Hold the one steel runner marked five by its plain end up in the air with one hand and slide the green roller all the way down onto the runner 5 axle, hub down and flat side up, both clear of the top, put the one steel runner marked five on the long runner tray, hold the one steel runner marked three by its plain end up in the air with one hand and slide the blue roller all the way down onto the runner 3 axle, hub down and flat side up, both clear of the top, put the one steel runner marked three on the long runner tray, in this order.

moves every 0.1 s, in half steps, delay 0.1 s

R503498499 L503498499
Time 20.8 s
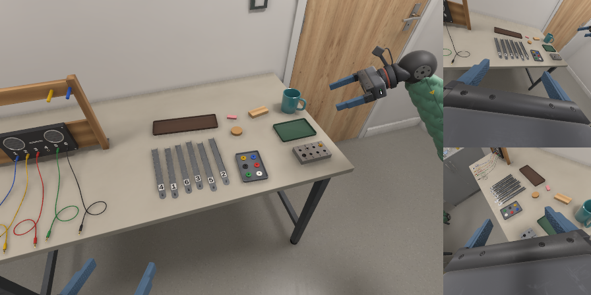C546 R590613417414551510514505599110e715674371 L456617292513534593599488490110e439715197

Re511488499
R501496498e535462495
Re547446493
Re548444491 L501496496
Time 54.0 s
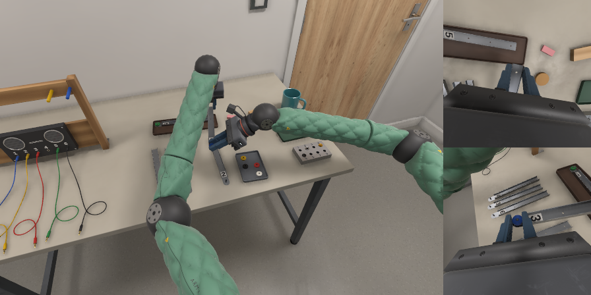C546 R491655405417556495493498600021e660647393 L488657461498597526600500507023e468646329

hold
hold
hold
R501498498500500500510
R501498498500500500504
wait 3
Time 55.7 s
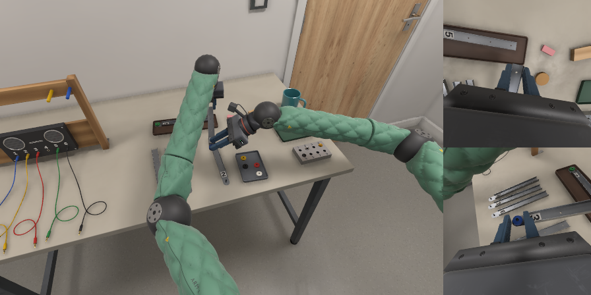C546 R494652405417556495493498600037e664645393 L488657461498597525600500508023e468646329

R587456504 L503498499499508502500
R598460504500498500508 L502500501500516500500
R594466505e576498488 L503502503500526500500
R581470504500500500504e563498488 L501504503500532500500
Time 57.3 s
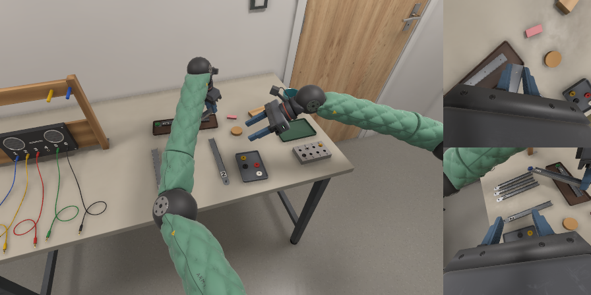C546 R523641407417556495493498600060e689642390 L490663465517597518570500429023e473642333

L500506500498536499500
L502508501500536500500
L502514501499536502500
L501520498499536502500
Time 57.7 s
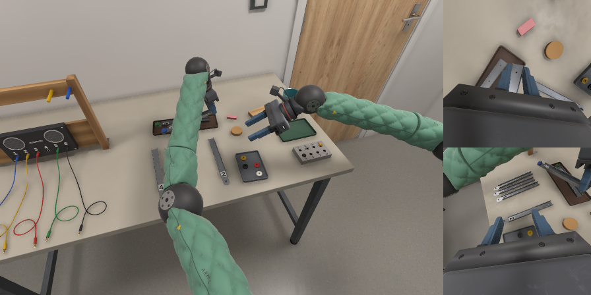C546 R523641407417556495493498600060e689642390 L491665466521597512552500414023e476640335

L501526498500536500500
L501532498500534500500
L501528498499526502500
L501520498499518502500
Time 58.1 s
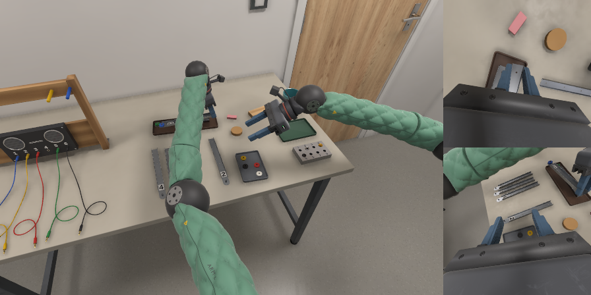C546 R523641407417556495493498600060e689642390 L491672466524597506525500403023e481639338

L501510496
L499504496500504500500
hold
hold
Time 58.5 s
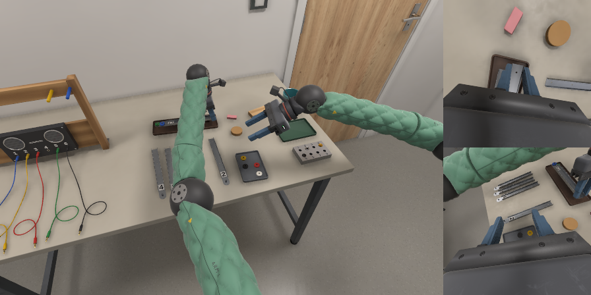C546 R523641407417556495493498600060e689642390 L491675467523597504519499402023e483639338

hold
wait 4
L498496493
hold
hold
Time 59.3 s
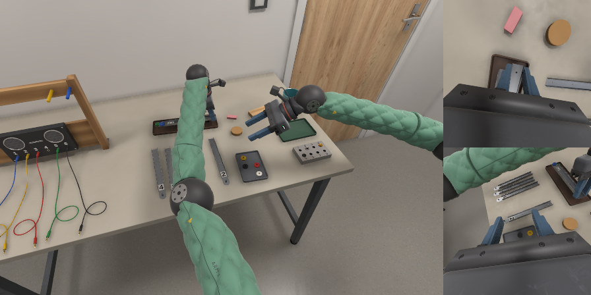C546 R523641407417556495493498600060e689642390 L491675467524597504519499402023e483639338

hold
L499508496
L498520495
L498526495
L498522495
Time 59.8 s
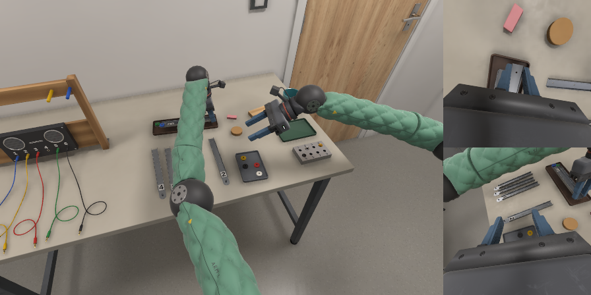C546 R523641407417556495493498600060e689642390 L490678466524597504519499402023e482642338

L499516496502500501500
L499512496
hold
hold
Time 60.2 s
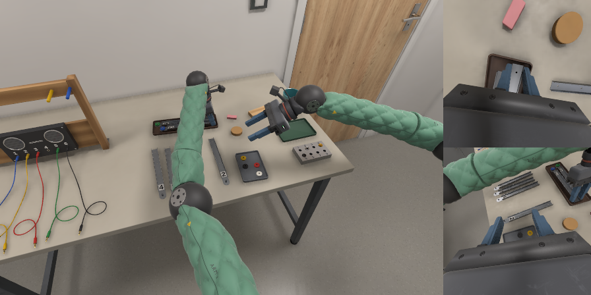C546 R523641407417556495493498600060e689642390 L490681467523597504519500402023e482643337

L502498494
hold
L499498496
hold
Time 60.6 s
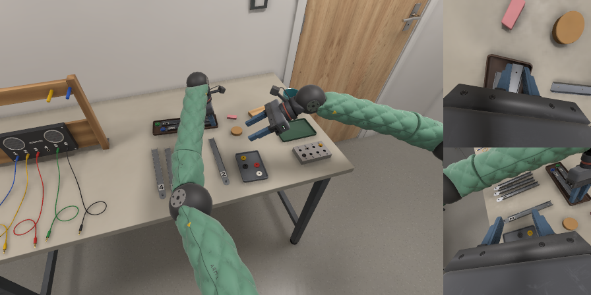C546 R523641407417556495493498600060e689642390 L490682466523597504519500402023e481644337

L499496496500500500510
L499496496500500500506
hold
hold
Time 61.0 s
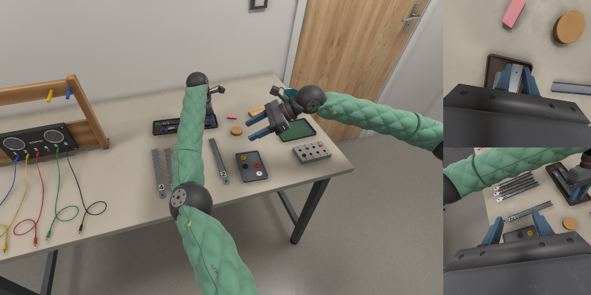C546 R523641407417556495493498600060e689642390 L490682466524597504519500402033e482644337

hold
hold
L502494494
L502480494
L500464494500500500504
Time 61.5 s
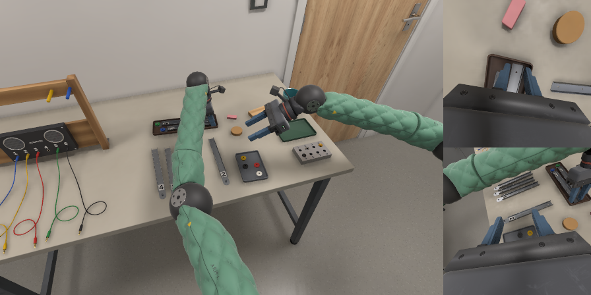C546 R523641407417556495493498600060e689642390 L490681466523597504519500402029e482643337

L503438486
L507422473500500500516e502482501
R497496497 L516416448
L521428425501500498511
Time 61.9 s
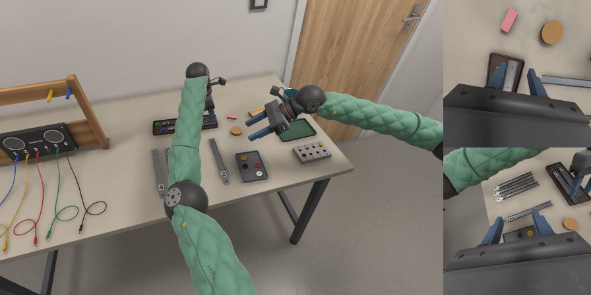C546 R523640407417556495493498600060e689642390 L492667461523597504519500402045e476641334

L523436419
L523444427498500499503e459504471
L518458447498500499500e472488482
R501498498 L512470464e477474486
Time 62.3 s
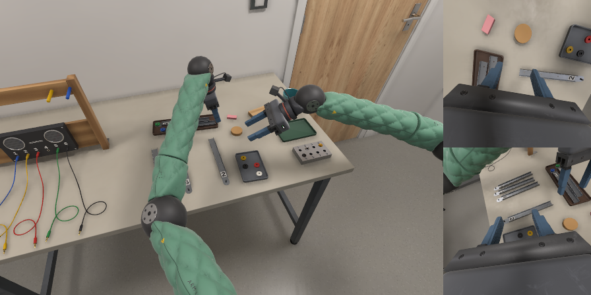C546 R523640407417556495493498600060e689641390 L497656447523597505519501402059e463643326

L506486481
L501494490
L501498496
hold
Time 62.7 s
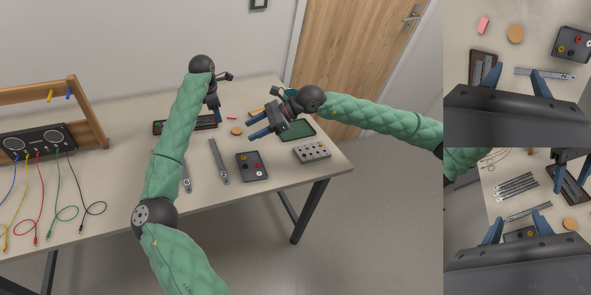C546 R523641407417556495493498600060e689641390 L497655445523597504519500402059e460641324

hold
R499496496
hold
L501496498
L501496498
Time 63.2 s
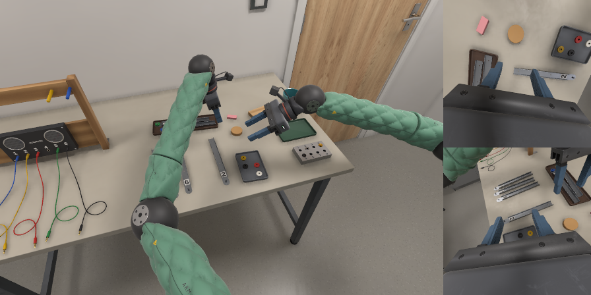C546 R523641407417556495493498600060e689641390 L497655445523597504519500402059e461641325

hold
hold
hold
hold
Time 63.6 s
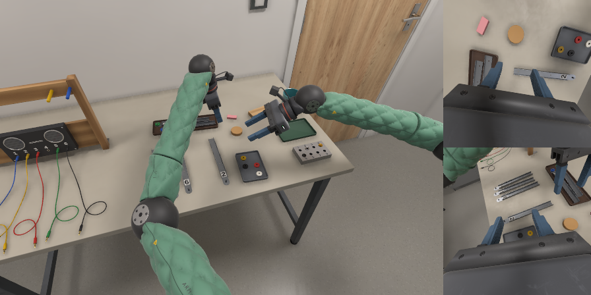C546 R523641407417556495493498600060e689641390 L498655445523597504519500402059e461641325

hold
hold
hold
hold
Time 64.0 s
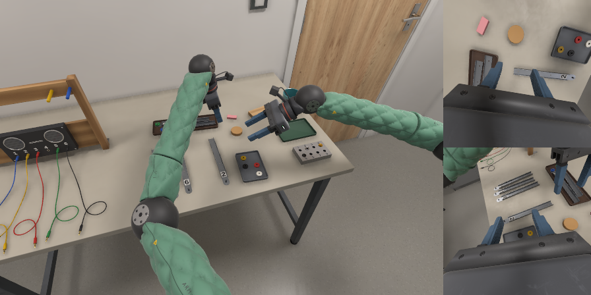C546 R523641407417556495493498600060e689641390 L498655445523597504519500402059e461641325

done
